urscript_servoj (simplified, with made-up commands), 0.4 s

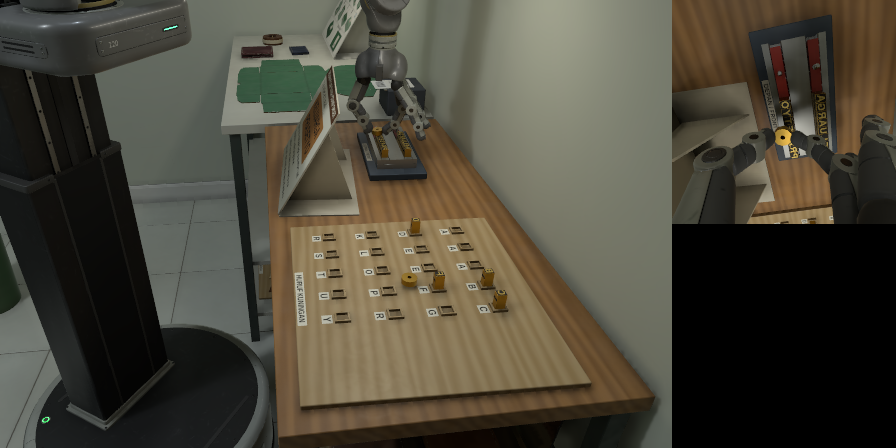R joints -48 55 8 94 -21 37 34, 400 463 916, 0 0 -100, 95 32 0, 19, tips 0 -24 176, 30 108 171, 0 18 178, -30 98 175. Torso joints 934. Base. Camera 842 -622 1372, -38 76 -53, 89 45 0
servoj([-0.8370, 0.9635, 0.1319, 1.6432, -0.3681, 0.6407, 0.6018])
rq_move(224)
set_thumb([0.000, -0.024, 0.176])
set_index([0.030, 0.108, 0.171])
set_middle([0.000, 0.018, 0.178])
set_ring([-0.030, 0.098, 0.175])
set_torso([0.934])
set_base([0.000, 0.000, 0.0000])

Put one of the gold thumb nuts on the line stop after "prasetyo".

servoj([-0.9198, 1.0343, 0.1827, 1.4952, -0.4609, 0.7330, 0.5282])
rq_move(249)
set_thumb([0.000, -0.014, 0.173])
set_index([0.030, 0.107, 0.171])
set_middle([0.000, 0.005, 0.172])
set_base([0.000, 0.000, -0.0003])
